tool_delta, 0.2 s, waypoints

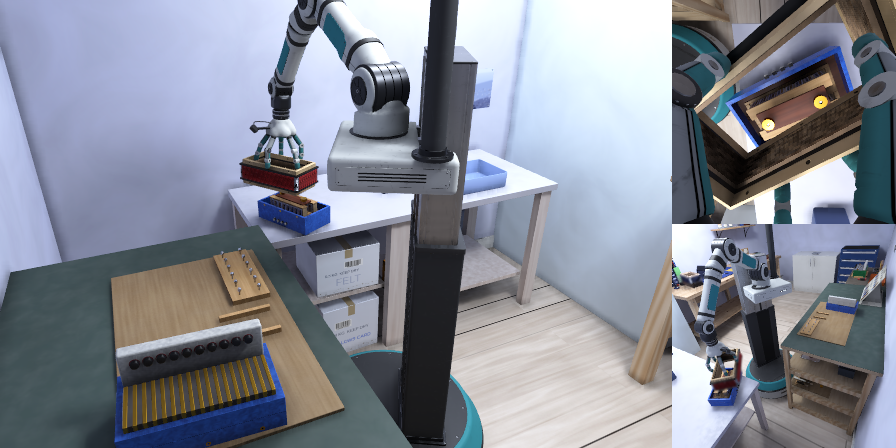R -200 591 1725, -4 100 -5, 50 6 86, 126, tips 0 -79 146, 89 -29 145, 41 53 147, -41 53 147, -89 -29 145. Base. Camera 1510, 0 44 90, 100 1 0

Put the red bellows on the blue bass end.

R490545513501501515485t500530500i501500500m503479498r498479498l500500500 B500500500
